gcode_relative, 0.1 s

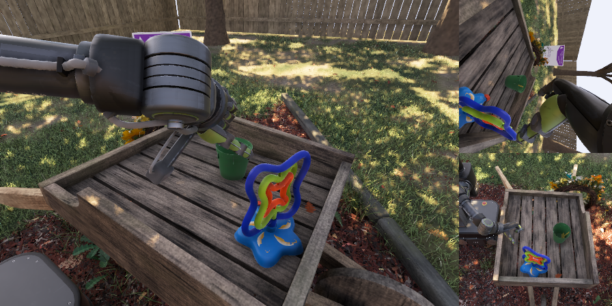R 478 -484 721, 58 -33 -74, 47 88 -2, 60, tips 16 -2 113, 17 97 110, 6 50 71, -12 46 64, -26 44 58. Camera 171 -689 939, 69 46 -56, 54 -84 -3

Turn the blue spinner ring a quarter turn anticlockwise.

M2
